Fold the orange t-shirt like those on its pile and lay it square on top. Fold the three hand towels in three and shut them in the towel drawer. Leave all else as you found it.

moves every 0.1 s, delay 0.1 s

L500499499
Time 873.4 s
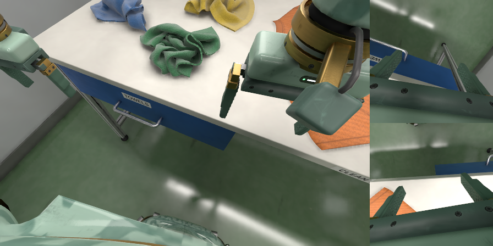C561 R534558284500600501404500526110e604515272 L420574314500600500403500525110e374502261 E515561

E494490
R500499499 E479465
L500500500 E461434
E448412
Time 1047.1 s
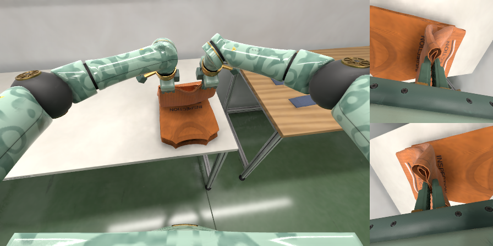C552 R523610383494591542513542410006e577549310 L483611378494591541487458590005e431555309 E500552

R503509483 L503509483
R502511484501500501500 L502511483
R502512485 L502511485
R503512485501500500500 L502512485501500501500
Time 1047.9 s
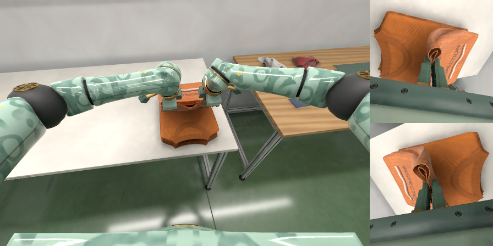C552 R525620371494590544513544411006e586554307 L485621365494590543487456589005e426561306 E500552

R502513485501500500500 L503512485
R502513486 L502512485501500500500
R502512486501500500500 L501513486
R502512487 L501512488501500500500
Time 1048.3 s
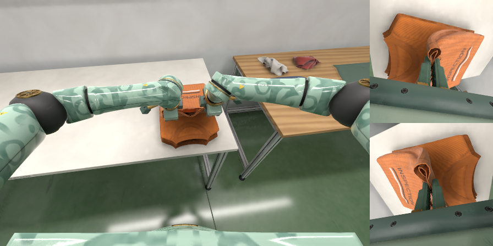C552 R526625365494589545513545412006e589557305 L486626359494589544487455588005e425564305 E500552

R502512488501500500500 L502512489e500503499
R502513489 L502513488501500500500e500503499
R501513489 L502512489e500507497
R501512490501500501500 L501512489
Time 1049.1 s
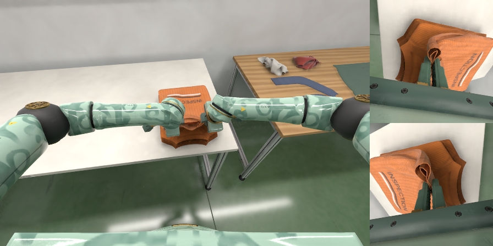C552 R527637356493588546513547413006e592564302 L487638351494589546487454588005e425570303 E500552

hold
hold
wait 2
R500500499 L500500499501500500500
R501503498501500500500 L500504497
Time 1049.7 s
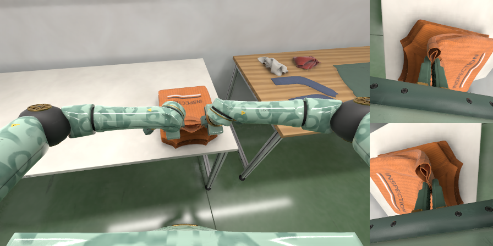C552 R527637356493588546513547413006e592564302 L488638350494589546487454588005e425571302 E500552

R502507496 L499508495501500501500
R503510494502500500500 L499509495502500501500
R503510494 L500509494
R502509496e501503499 L500509495
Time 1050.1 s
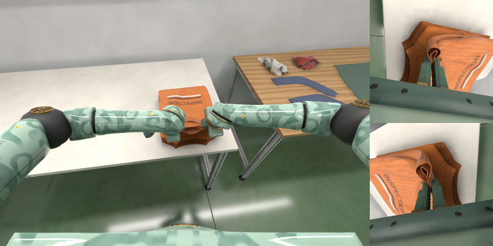C552 R528641354493588548513548413006e593567300 L487642348493588548488452587005e425573301 E500552

R501508497 L500508497
R500508498 L500509498
R501507498 L500508498
R501505498
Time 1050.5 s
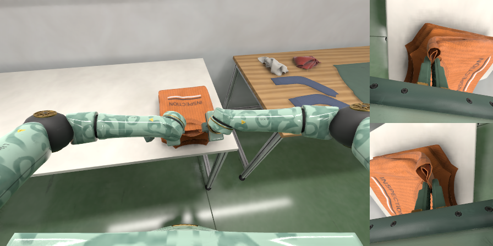C552 R528644353493587548513548413006e593568300 L487645347493588548488452587005e426575300 E500552

R500501499
hold
hold
hold
R500499499500500501526 L500500499500500500527
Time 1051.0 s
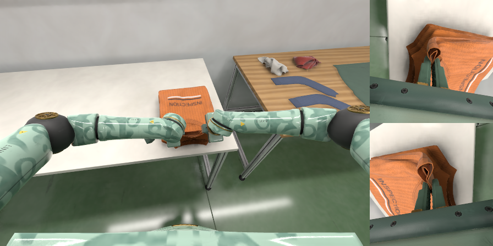C552 R528645353493587548513549414006e593568300 L487646347493588548488452587005e426575300 E500552

hold
hold
R500500500
hold
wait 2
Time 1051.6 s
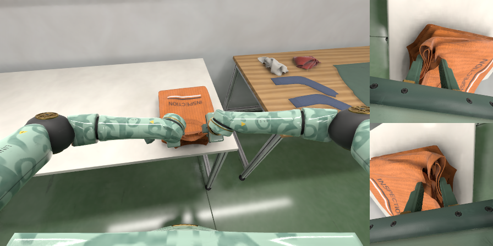C552 R529645353493587548512549413032e593569300 L487646347493588548488452587032e426575300 E500552

hold
R501499492496500499500 L501499492496500499500
R502498484492500498500 L502498484492500499500
R503498480490500498500 L502498481490500499500
R503498480489500499500 L503498480489500499500
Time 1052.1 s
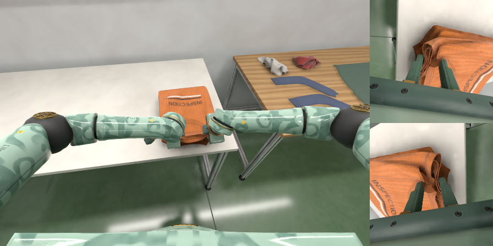C552 R529645348494592540513540409032e594567300 L488646342494592539487460591032e425575300 E500552

R503497479489500499500 L503497479489500498500
R503496480490500498500 L503496479490500498500
R503495479490500498500 L502495479491500499500
R503494480491500499500e502490502 L502494481491500499500e499493503
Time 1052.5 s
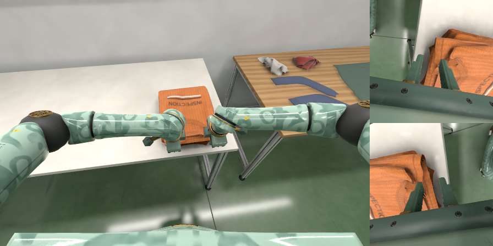C552 R531643339496597526514526404032e595564300 L489644333497597526486474596032e424574301 E500552

R504490487493500499500e503489502 L500490487493500499500
R504485495495500499500e503489502 L497486494495501500500
R504484498496500499500e504489502 L495484496496501500500
R504483499497500500500 L495483497497500500500
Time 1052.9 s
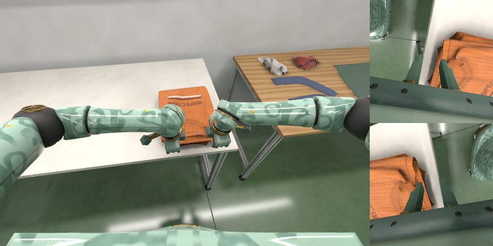C552 R532638336497598518514518403032e597560301 L489639329498598518487482597032e421570302 E500552

R505483498497500500500 L495483497497500500500
R505484499497500499500 L496484497497500500500
R503491499 L498491498
L499497499499500500500
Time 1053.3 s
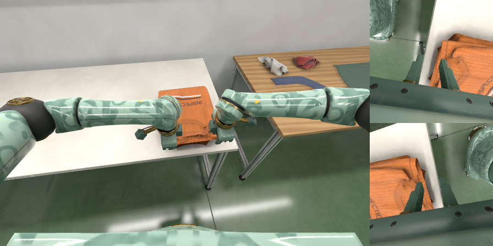C552 R534632335498599514514514402032e599556301 L487633328498599514486486598032e419566303 E500552

R500499499
hold
R502499499 L499499500
R510497499499500500500 L489496499499500500500
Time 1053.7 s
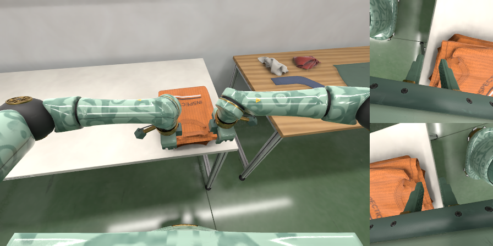C552 R534632335498599514514514402032e599556301 L487633328498599514486486598032e419566303 E500552

R519493499498500500500 L478492498498500500500
R527490498497500500500 L469489497497500499500
R532488498496500499500 L463488496496500499500
R536487498495500499500 L458487496495500500500
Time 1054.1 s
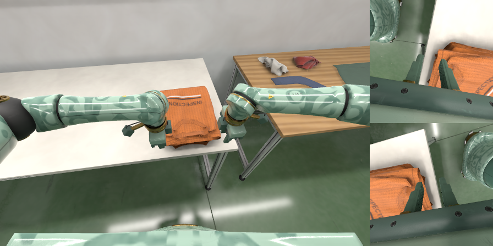C552 R545628334499599510514510402032e607552297 L475629327499600510486490599032e408562299 E500552

R537487498495500499500 L457486496495500500500
R536487498496500499500 L458486496495500500500
R534488497496500499500 L460486496495500500500
R530489497496500500500 L466488497496500500500
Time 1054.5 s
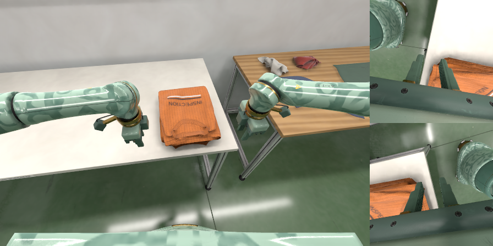C552 R560623334500600504515504401032e616548290 L457623325500600503486497599032e393557292 E500552

R524491498497501500500 L473491498497500500500
R514495500498501499500 L484495498
R505498500499500499500
hold
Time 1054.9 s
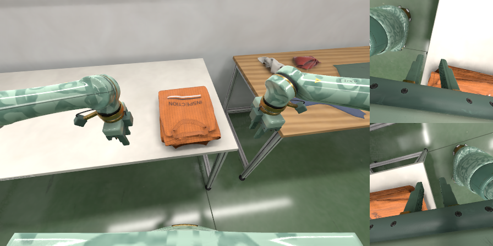C552 R567620333500600500514500401032e619546288 L450620325500600500486500599032e388555288 E500552

hold
hold
hold
R492502506500500500468 L507502507500500500468
R484505513 L515506515
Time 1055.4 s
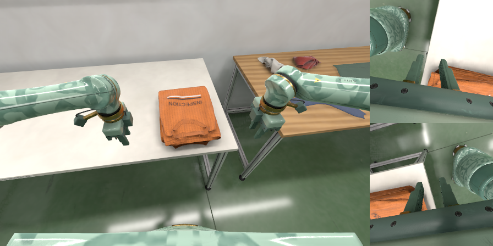C552 R567621334500600500514500401032e618546289 L450620325500600500486500599031e390555289 E500552

R477508518e478502520 L522509520
R474509521 L525509523
R470509523 L528509525
R468510524 L530511527
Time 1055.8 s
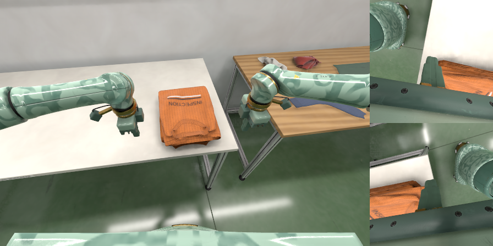C552 R557624341500600500514500401000e607548298 L459624334500600500486500599000e401558297 E500552

R467511526 L532512529
R466511527 L533512530
R466510526 L533511529
R466510525 L532511528
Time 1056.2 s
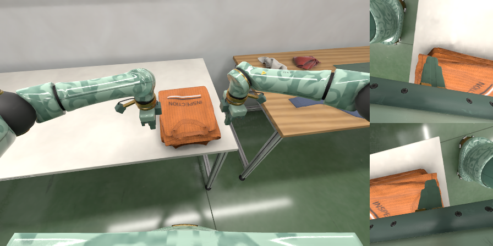C552 R542629353500600499514499401000e589553306 L473630347500600499486501599000e419562304 E500552

R469510524 L529510526501500499500
R471509522 L527510525
R476508519 L523508522
R480506516 L519506517501500500500
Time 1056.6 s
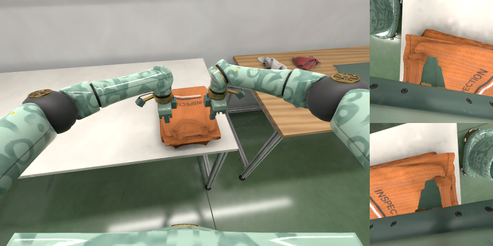C552 R530633362500600499514499401000e571557309 L484634358500600499486501599000e438564307 E500552

R489503509 L511503509
R496501503
hold
hold
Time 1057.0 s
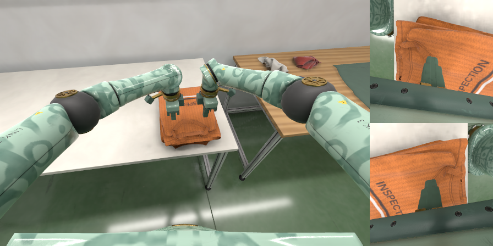C552 R526635366500600500514500401000e565558309 L488635361500600500486500599000e443565307 E500552

R500505499502500500500 L500505500502500500500
R500511498504500500500 L501511499504500500500
R500514497505500501500 L500514497505500500500
R500513497505500501500 L500513497505500500500
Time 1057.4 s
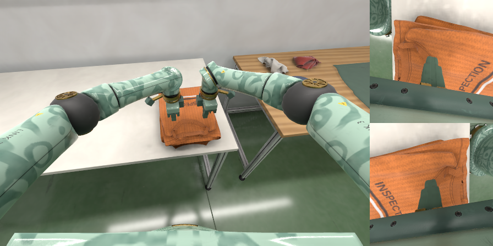C552 R525638365500600504514504401000e568560309 L488639361500600503486497599000e441567306 E500552

R500513498505500500500 L500512498505500501500
R500513498505500500500 L501513498505499501500
R500513498505500501500 L501513498505499500500
R500512497504500501500 L501512496504500500500
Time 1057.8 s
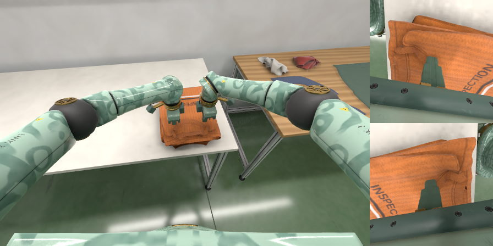C552 R525643365499599511514511402000e570563308 L489644360499599510486489598000e440570305 E500552

R500508493503500500500 L501509492503500500500
R501505488 L501505488
R501504486 L502503486
R501504485 L502503486
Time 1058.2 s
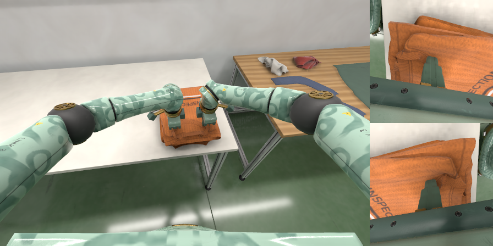C552 R526647362499599515514514402000e574565307 L489648357499599514486486598000e437572304 E500552

R501503485 L502503486
R501501485 L503501485
R502500485 L503500485
R502500485 L502501485
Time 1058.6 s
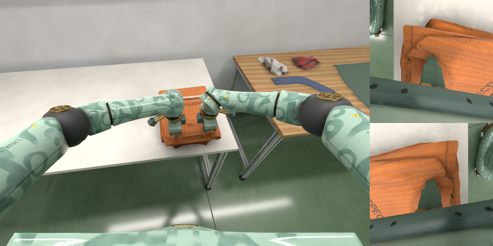C552 R526648355499599515514515402000e579565306 L490649351499599514486486598000e434573303 E500552

R502501485 L502501485
R501501485 L503500485e495498500
R501501484 L503500485
R502500484499500500500 L502499485
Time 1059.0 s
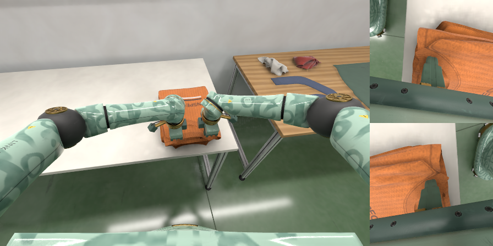C552 R527648349499599515514515402000e583565305 L491649345499599514486486598000e432573303 E500552

R502495487498500500500 L501495486498501500500
R503489489497500500500 L500489488497501500500
R503485490497500500500 L500486490497500500500
R503485490497500500500 L499486491497499500500
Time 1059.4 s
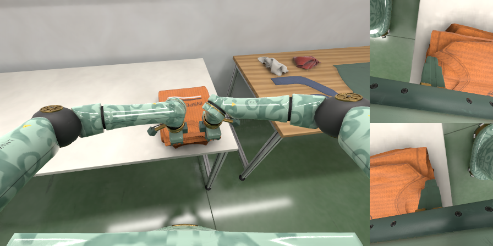C552 R528646344499599512514512402000e587563304 L492646339499599512486488598000e429571303 E500552

R503485490497500500500 L499485491497500500500
R502487491496500499500 L500486490497500500500
R502492494 L500491493497500500500
R500497498499500500500
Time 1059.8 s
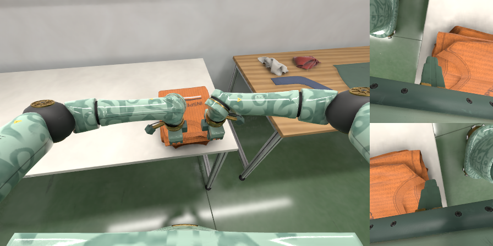C552 R529640340500600507514507401000e589559305 L492641335499600508486492599000e427568304 E500552

hold
L500500500
hold
R500499499
R504495497500497500540 L494495498500498500540
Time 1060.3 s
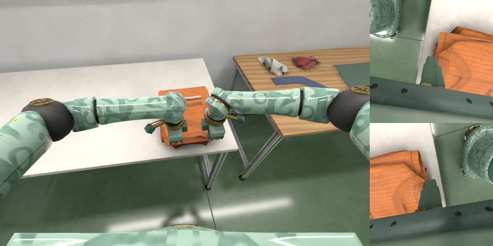C552 R529640340499600507514507401000e589559305 L492641335499600507486493599000e428568304 E500552

R512488494499491500540 L484487495499495500540
R517482490498486499540 L476481492498493499538
R518480489498484499511 L474479492498492499500
R518481489497485499500 L474479492497492500500
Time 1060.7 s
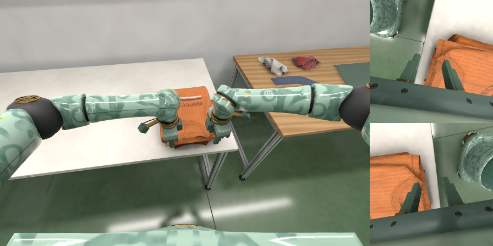C552 R534634337499600506528506404045e596554303 L484635333500600505478495597045e418564303 E500552

R519481490497485499500 L473479492497492500500
R519480490497485499500 L473479492497492500500
R518480489498485499500 L473479492497492500500
R518483489498484499500 L472483492498491500500
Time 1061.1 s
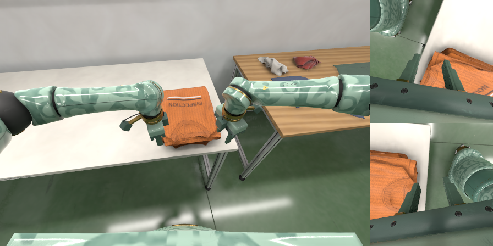C552 R542626333500600502549502413045e604547300 L473626330500600502467499594045e407557300 E500552

R517490490499483500500 L471490492499491500500
R517494491499483500500e514488491 L468494491499491500500
R517496491499483500500 L468495491499491500500
R516495491500483500500 L468495492500491500500
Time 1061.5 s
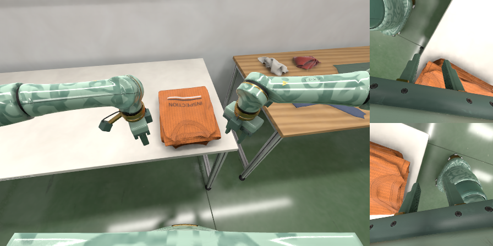C552 R549622329500600500569500428045e610542296 L461622326501600500454500589045e395554294 E500552

R516495490500482500500 L468496492500490501500
R517495490500482500500 L468495492500490501500
R517496490500483500500 L469496492499491500500
R517496490500483500500 L468496492499491500500
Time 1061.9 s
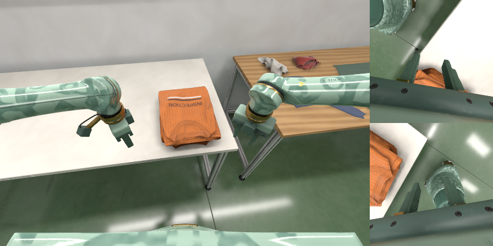C552 R556620325500600500586501448045e616540291 L447620323500600501442500582045e385551285 E500552

R517495491500483499500 L468496492500491500500
R517495491500482499500 L468495492500490501500
R516495491500482500500 L469495491500490501500
R517496491500483500500 L469495491499491500500
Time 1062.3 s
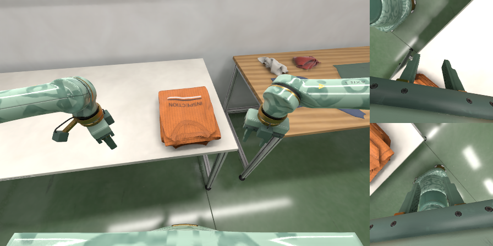C552 R563619322500600501596500472045e622537285 L434618320500600500431500573045e377549275 E500552

R517496490500483500500 L468496492499491500500
R517495490500483500500 L468496492500491500500
R517495491500482500500 L468495492500490500500
R513496493500486500500 L476496494500493500500
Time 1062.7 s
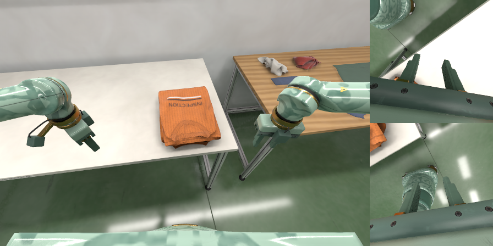C552 R571617318500600501600500498045e627535278 L420617316501600500422500563045e370546263 E500552

L488498497
L497500499500499501500
R500500500
hold
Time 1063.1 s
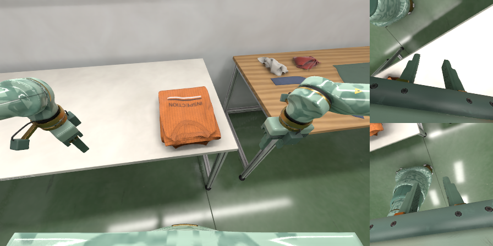C552 R573616316500600501600500507045e628535277 L415616315500600500419500558045e369546261 E500552

hold
B500503500
B500506500
B501509501
